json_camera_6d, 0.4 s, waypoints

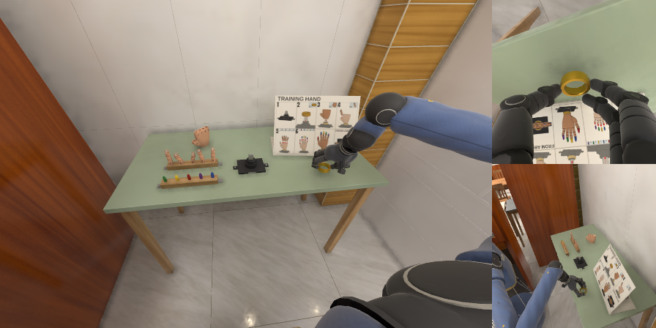R 358 3 786, 2 32 95, -97 -21 9, 42, tips 0 -33 177, 15 37 179, -15 26 177. Base. Head -18 39. Camera 560, 0 -77 -64
{"arm": {"position": [0.358, 0.003, 0.786], "rotation": [-0.227, 0.923, -0.310, -0.974, -0.208, 0.093], "gripper": 0.042, "thumb": [0.000, -0.033, 0.177], "index": [0.015, 0.037, 0.179], "middle": [-0.015, 0.026, 0.177]}, "base": [0.000, 0.000, 0.000], "head": [-0.322, 0.685]}

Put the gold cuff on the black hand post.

{"arm": {"position": [0.348, -0.001, 0.785], "rotation": [-0.214, 0.925, -0.314, -0.977, -0.199, 0.081], "gripper": 0.028, "thumb": [0.000, -0.026, 0.175], "index": [0.015, 0.025, 0.176], "middle": [-0.015, 0.027, 0.177]}, "base": [0.000, 0.000, 0.000], "head": [-0.320, 0.685]}
